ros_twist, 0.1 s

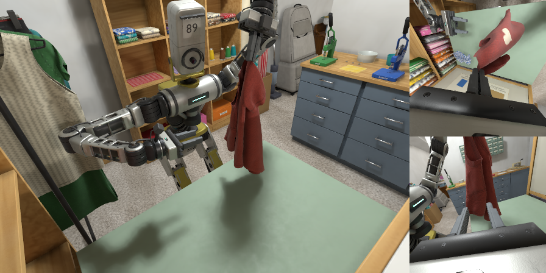R 343 -186 1072, 16 99 -7, 99 -16 0, 40. L 406 8 1311, 19 -47 -86, 30 86 -41, 2. Base. Camera 895 -536 1523, -67 47 -57, 61 79 -7

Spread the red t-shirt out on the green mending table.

right_twist: {linear: {x: -0.011, y: 0.025, z: 0.003}, angular: {x: 0.04, y: -0.01, z: 0.11}}
right_gripper: {position: 0.040}
left_twist: {linear: {x: -0.016, y: -0.002, z: -0.001}, angular: {x: 0.00, y: 0.00, z: -0.60}}
left_gripper: {position: 0.000}
cmd_vel: {linear: {x: 0.000, y: 0.000}, angular: {z: 0.00}}
